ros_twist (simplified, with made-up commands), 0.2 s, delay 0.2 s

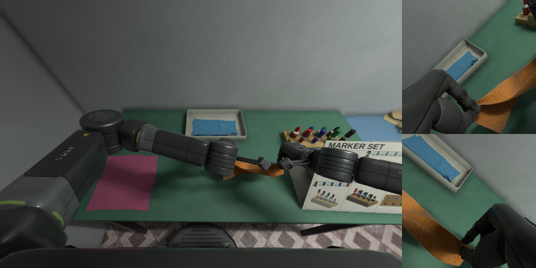R 339 -300 149, 0 0 -100, 100 4 0, 0, tips 15 34 124, 18 49 125, 6 45 63, -10 43 56, -22 42 51. L 343 -100 166, 0 -7 -100, -97 23 -1, 0, tips 14 -41 121, 24 -43 123, 6 -53 123, -10 -43 56, -22 -42 51. Base. Head 0 52. Camera 66 -3 677, 62 0 -79, 0 -100 0

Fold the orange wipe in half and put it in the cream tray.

right_twist: {linear: {x: 0.003, y: 0.000, z: 0.027}, angular: {x: 0.00, y: 0.00, z: 0.00}}
right_gripper: {position: 0.000}
right_thumb: {thumb_x: 0.000, thumb_y: 0.000, thumb_z: 0.000}
right_index: {index_x: 0.000, index_y: 0.000, index_z: 0.000}
right_middle: {middle_x: 0.000, middle_y: 0.000, middle_z: 0.000}
right_ring: {ring_x: 0.000, ring_y: 0.000, ring_z: 0.000}
right_little: {little_x: 0.000, little_y: 0.000, little_z: 0.000}
left_twist: {linear: {x: -0.003, y: 0.001, z: 0.009}, angular: {x: 0.00, y: 0.00, z: 0.00}}
left_gripper: {position: 0.000}
left_thumb: {thumb_x: 0.000, thumb_y: 0.000, thumb_z: 0.000}
left_index: {index_x: 0.000, index_y: 0.000, index_z: 0.000}
left_middle: {middle_x: 0.000, middle_y: 0.000, middle_z: 0.000}
left_ring: {ring_x: 0.000, ring_y: 0.000, ring_z: 0.000}
left_little: {little_x: 0.000, little_y: 0.000, little_z: 0.000}
cmd_vel: {linear: {x: 0.000, y: 0.000}, angular: {z: 0.00}}
head: {pan: 0.00, tilt: 0.00}
